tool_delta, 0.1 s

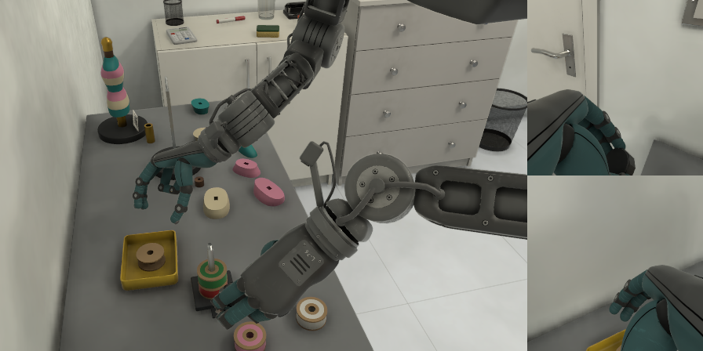R -183 539 654, -31 80 -52, -86 1 52, 62, tips 15 9 124, 24 85 125, 6 86 125, -10 40 66. L -35 464 397, -50 81 32, 54 1 84, 25, tips 16 -26 124, 23 -65 125, 6 -66 125, -11 -43 56. Base. Camera 702, 0 58 81, 100 0 0

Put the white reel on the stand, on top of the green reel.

R492446491511501488500t500500500i500500500m500500500r500500500 L500500500500500500485t503473491i498515495m500513495r500500500 B500500500
